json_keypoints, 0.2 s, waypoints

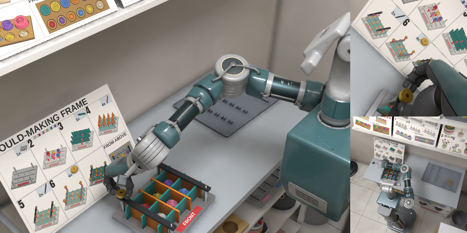R 475 324 95, -1 -1 -100, 98 18 -1, 26, tips 15 27 124, 23 68 125, 5 67 125, -9 41 57, -22 42 52. Base. Camera -220 868 1034, 53 -59 -61, -75 -66 -1
{"arm": {"points": [475.8, 325.4, 214.6, 452.4, 320.0, 94.8, 497.6, 328.2, 94.4], "thumb": [14.9, 26.5, 124.4], "index": [23.4, 68.0, 124.8], "middle": [4.8, 66.8, 124.9], "ring": [-9.3, 41.4, 56.7], "little": [-22.0, 41.5, 51.7]}, "base": [0.0, 0.0, 0.000]}

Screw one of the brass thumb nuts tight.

{"arm": {"points": [475.9, 325.3, 214.4, 450.9, 319.6, 94.7, 498.9, 328.3, 94.2], "thumb": [15.7, 24.8, 123.5], "index": [23.4, 68.3, 124.8], "middle": [4.9, 67.9, 124.8], "ring": [-9.9, 41.1, 56.6], "little": [-21.7, 41.5, 51.9]}, "base": [-0.2, -0.2, 0.000]}
